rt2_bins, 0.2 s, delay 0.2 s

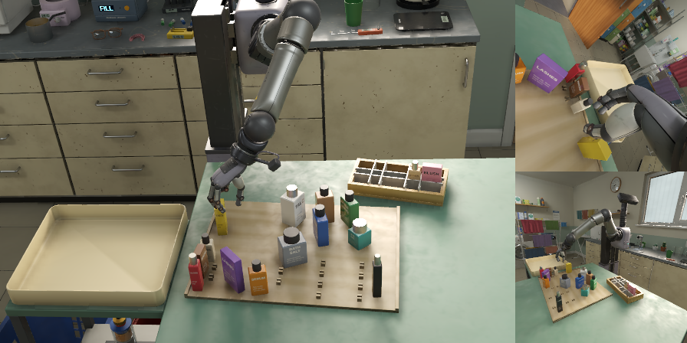R 2 -646 151, 1 0 -100, -89 -45 -1, 28, tips 13 19 105, 20 59 105, 5 59 105, -8 34 55. Base. Camera 268 -1876 1102, -13 81 -57, 99 10 -8

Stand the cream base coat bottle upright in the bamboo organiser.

0 121 125 120 128 127 124 166 128 128 128 128 128 128 128 128 128 128 128 128 128 128 128
